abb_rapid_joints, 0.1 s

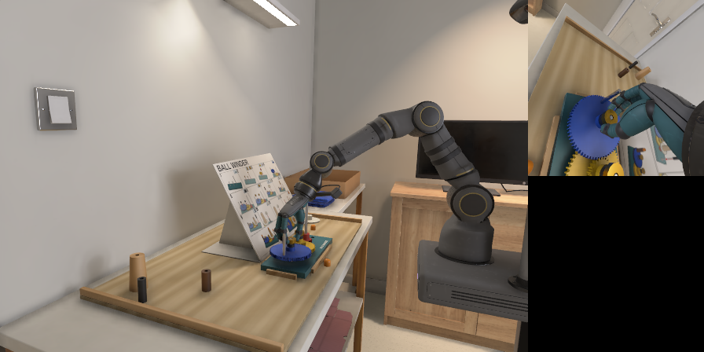R joints -3 25 25 98 17 28 -44, 495 263 90, 0 0 -100, 59 81 1, 23, tips 13 19 105, 21 55 105, 6 55 106. Torso joints 439. Base. Camera 210 1097 391, 39 -91 -15, -92 -40 1
MoveAbsJ [-2.8,24.9,25.4,97.9,16.9,27.6,-43.7], vmax, fine, tool0;
g_MoveTo 23.5;
Set_thumb [12.8,18.8,104.9];
Set_index [20.6,55.0,105.4];
Set_middle [5.8,54.7,106.0];
Set_torso [439.0];
Set_base [0.0,0.0,0.0];

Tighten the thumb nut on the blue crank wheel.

g_MoveTo 5.5;
Set_thumb [13.7,35.2,100.8];
Set_index [19.6,49.4,103.5];
Set_middle [4.7,48.1,102.6];
